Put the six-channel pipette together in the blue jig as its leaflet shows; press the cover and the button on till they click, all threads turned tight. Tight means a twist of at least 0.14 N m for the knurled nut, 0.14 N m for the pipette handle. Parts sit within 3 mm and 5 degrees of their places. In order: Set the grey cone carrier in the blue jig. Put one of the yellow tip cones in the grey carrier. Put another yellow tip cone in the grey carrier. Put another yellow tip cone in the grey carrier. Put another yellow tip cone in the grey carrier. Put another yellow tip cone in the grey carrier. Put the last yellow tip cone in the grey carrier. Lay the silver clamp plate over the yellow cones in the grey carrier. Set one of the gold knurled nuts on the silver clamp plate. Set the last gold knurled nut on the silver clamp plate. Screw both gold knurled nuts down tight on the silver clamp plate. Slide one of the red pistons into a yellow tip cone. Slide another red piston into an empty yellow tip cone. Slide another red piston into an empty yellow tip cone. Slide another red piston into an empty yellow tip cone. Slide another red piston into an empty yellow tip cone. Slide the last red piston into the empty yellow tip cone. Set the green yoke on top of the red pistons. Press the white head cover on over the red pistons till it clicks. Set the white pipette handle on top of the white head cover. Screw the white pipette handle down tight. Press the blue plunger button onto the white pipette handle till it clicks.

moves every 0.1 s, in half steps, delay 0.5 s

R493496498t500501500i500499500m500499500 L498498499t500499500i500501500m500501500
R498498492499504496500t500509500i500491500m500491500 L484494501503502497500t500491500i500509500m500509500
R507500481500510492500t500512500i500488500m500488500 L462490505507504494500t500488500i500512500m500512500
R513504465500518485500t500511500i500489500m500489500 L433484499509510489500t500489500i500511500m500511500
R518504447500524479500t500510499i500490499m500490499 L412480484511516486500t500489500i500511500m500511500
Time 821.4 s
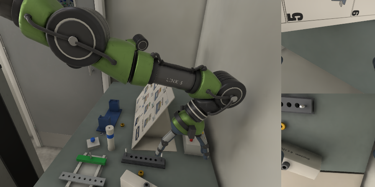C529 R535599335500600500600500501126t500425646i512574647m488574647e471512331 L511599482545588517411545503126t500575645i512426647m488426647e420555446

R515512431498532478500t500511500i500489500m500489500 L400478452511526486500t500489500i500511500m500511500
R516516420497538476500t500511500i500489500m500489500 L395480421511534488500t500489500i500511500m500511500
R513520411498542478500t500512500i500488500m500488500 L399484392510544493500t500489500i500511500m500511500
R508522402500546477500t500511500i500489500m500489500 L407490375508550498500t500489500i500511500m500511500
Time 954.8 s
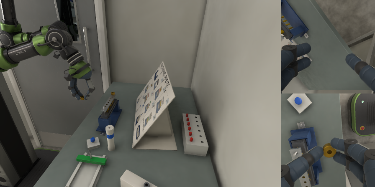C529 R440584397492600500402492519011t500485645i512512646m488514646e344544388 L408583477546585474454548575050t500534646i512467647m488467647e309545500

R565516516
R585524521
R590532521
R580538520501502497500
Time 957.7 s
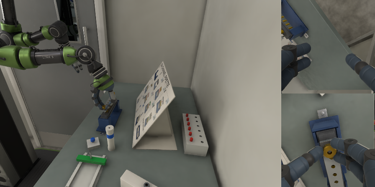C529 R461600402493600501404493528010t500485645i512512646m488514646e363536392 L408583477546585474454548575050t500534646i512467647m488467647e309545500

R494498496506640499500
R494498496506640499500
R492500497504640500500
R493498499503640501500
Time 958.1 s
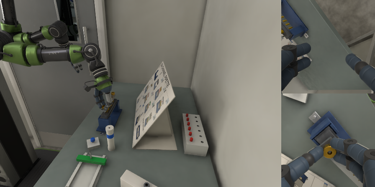C529 R461600402494600505435492576010t500485645i512511646m488514647e368533394 L408583477546585474454548575050t500534646i512467647m488467647e309545500

R494498501502640499500
R494498501500640500500
R494500501500638500500
R495498503503638501500
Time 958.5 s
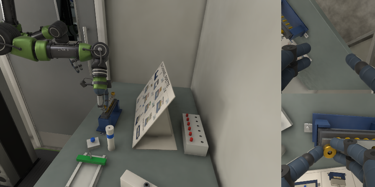C529 R460600402501599511508488599010t500486645i512512646m488514647e377526396 L409584477546585474454548575050t500534646i512467647m488467647e309545500

R495500503503640501500
R496500502503640501500
R497498504503642501500
R497498504502640499500
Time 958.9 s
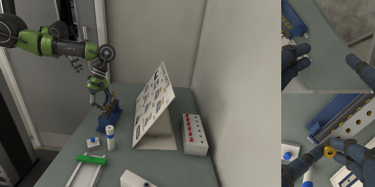C529 R460600402510599507576488563010t500486645i512512646m488514647e385519396 L409584477546585474454548575050t500534646i512467647m488467647e309545500

R499500503502642499500
R499500503502640499500
R501500502504642498500
R501500502504640498500
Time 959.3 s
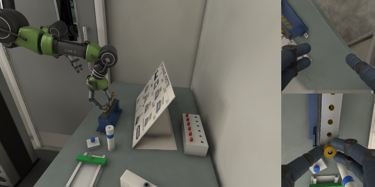C529 R460600403512599498599488491010t500486645i512512646m488514647e389515393 L409584477546585474454548575050t500534646i512467647m488467647e309545500

R503500501503642496500
R504500500503640496500
R504500500501642497500
R504500498501640497500
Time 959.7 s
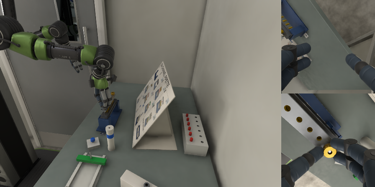C529 R460600403507599489563487423010t500486645i512512646m488514647e384520390 L409583477546585474454548575050t500534646i512467647m488467647e309545500

R504500498501640497500
R503500496500636496500
R501500497500620496500
R500500496500596496500
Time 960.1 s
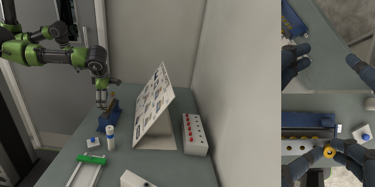C529 R461600403498599487489487402010t500485645i512511646m488514647e376528388 L408583477546585474454548575050t500534646i512467647m488467647e309545500

R499500498500560496500
hold
hold
hold
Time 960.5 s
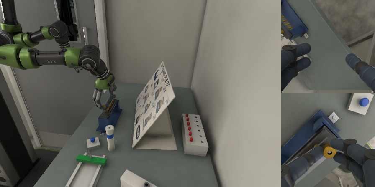C529 R461600403489599492422486438010t500485645i512511646m488514647e368533389 L409583477546585474454548575050t500534646i512467647m488467647e309545500

hold
L511500490497486493500t500495500i500504500m500504500
L525502479493472486500t500488500i500512500m500512500
L542506462487448477500t500488500i500512500m500512500
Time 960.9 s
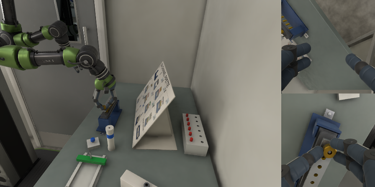C529 R461600403488599496406487468010t500485645i512511646m488514647e366535390 L408583477546585474454548575050t500534646i512467647m488467647e309545500

L554508455481430469500t500491497i500507498m500507498
L561508447475414465500t500497500i500503500m500503500
L563508446469406464500t500491497i500507498m500507498
L560508449466402465500t500481493i500515496m500515496
L556506451462400467500t500498500i500502500m500502500
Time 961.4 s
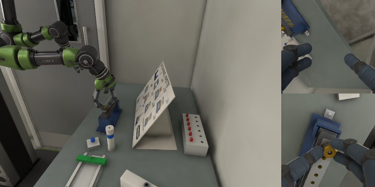C529 R461600403488599496406488468010t500485645i512511646m488514647e365535390 L410584476550583476451550571042t500530646i512471647m488471647e309545501

L556506454459400471500t500507503i500496502m500496502
L554504455457400474500
L555504456455400479500t500506502
L553504457452400483500
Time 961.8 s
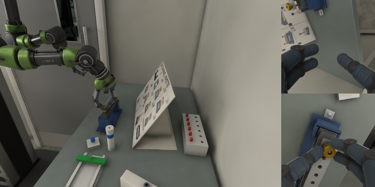C529 R461600403488599496406488468010t500485645i512511646m488514647e365535390 L421585468571570494437567539024t500521645i512479646m488479646e315546503

L554504459451402486500
L554502459450402488500
L554502459447402492500
L554500461446402493500
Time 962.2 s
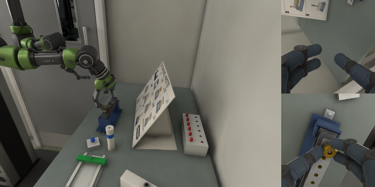C529 R461600403489599496406488468010t500485645i512511646m488514647e365535390 L431586460578558524443581487021t500519645i512481646m488481646e326548498

L557500462443404496500
L558500464443406501500
L560500463442406503500
L560502463441406506500
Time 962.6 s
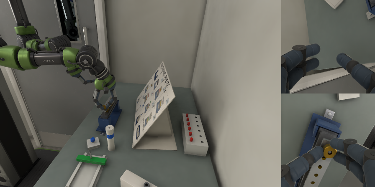C529 R461600403488599496406488468010t500485645i512511646m488514647e365535390 L440587454563561548472575441024t500521645i512480647m488480647e340548488

Rt500505498i500497499m500496499 L562504462440408509500
Rt500506498m500495499 L562508462439412511500
L559514465443422511500
Rt500504499i500498500m500496499 L550518470452434512500
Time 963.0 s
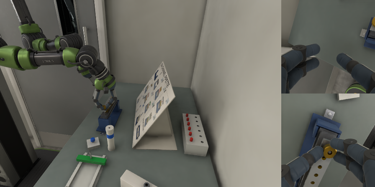C529 R461600403489599496406488468010t500485645i512511646m488514647e365535390 L449587447535577554515552416024t500521645i512480647m488480647e355545479

Ri500497499 L538524478462448509500
Rm500495498 L524528484470460507500
Rt500505498i500496498 L512538492480474505500
L503544496
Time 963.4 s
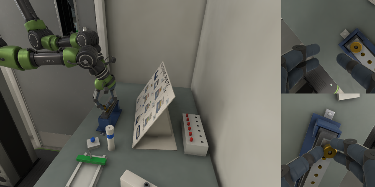C529 R461600403489599496406488468010t500486645i512511646m488514647e365535390 L458589441506593536557526422024t500521645i512480647m488480647e369539475

L500534500
Rt500504499i500498500m500496499
L498504501
Ri500497499
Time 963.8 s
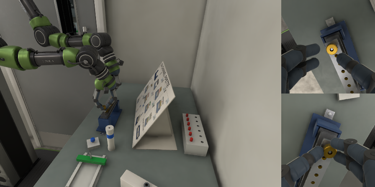C529 R461600403488599496406488468010t500486645i512512647m488514647e365535390 L466593436491599512579514441024t500521645i512480647m488480647e377536474

Rt500505498m500495498
hold
hold
Rt500503499i500498499m500496499
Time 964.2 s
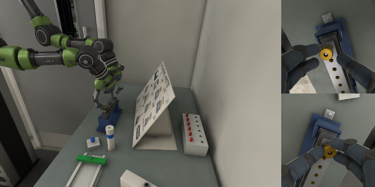C529 R461600403488599496406488468010t500486645i512512646m488514647e365535390 L467599435489599507583512445024t500521645i512480647m488480647e378535475

L496498502
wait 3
Rt500503499m500497499 Lt500496500i500504500m500504500
Rt500501500i500499500m500499500 L497500504500502500500t500495500i500505500m500505500
Rt500499500i500501500m500501500 Lt500495500i500505500m500505500
R498496501500498500500t500498500i500502500m500502500 L496500502500504500500t500499500i500502500m500501500
R499488503500478500500t500496500i500504500m500504500 L497500499500508500500t500496499i500504499m500504499
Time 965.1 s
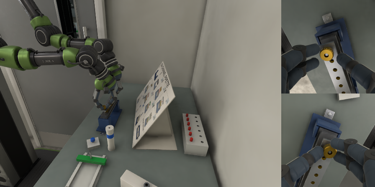C529 R461600403488599496406488468010t500485645i512512646m488514647e365535390 L466599435490599507583512445024t500521645i512480647m488480647e378535475

R499480503499452503500t500496500i500505500m500505500 L497498499500514500500t500494498i500505498m500505498
R502472495497414504500t500496500i500507500 L499498498500530500500t500496499i500503499m500503499
R504470485495384504500i500505500 L499498498500550500500i500504499
R510476464497364504500i500503500 L496498497500578500500t500497499m500501500
R515486444497356504500 L496498495500602500500t500496499i500505499m500502500
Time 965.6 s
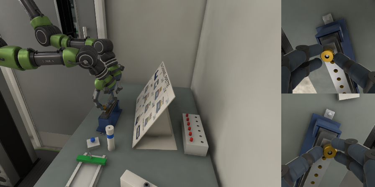C529 R461600403488599496406488468013t500484645i512513646m488516647e365535390 L466599436490599507582512444015t500517646i512484647m488485647e377535475

R518494427496356502500 L494498496500624500500t500496498i500506498m500503499
R519498424496356502500 L495498498498638501500m500502499
R514498436496354500500 L493498499497646499500t500495498i500507497m500503499
R506496453497354499500 L493498499497648499500i500508497
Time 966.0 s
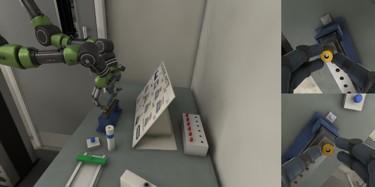C529 R461597402489599490426485435023t500480645i512519646m488520647e368533389 L466599435490599508573513433012t500515645i512485647m488487646e378535475

R499496474497354499500 L491498500498650501500t500494498i500509497m500504499
R494496487497356499500 L492496502498650501500m500505498
R493498494497356499500 L492496502499650503500
R493500494499356498500 L493498503501650502500
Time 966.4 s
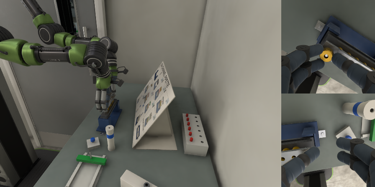C529 R465595391499598482496482402024t500479645i512520646m488520647e378526384 L466599435497599513518514403010t500514644i512485647m488488646e383532475

R495498494500354500500 L495498503501650502500
R497498493500354500500 L495498503501650502500
R497496493499354503500 L496496502501650502500
R499498494499356503500 L496498502502652499500
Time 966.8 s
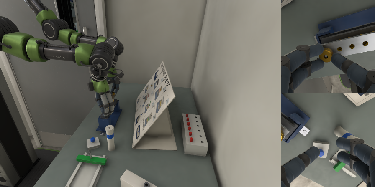C529 R466595385515598486570480432024t500479645i512520646m488520647e385520383 L465599436508599510439513422010t500513644i512485647m488488646e391526473

R499498494499356503500 L497498504502652499500
R499498494498354501500 L499498503502652499500
R500498496496354502500 L501496502502650499500
R501498497496354500500 L500498500504652498500
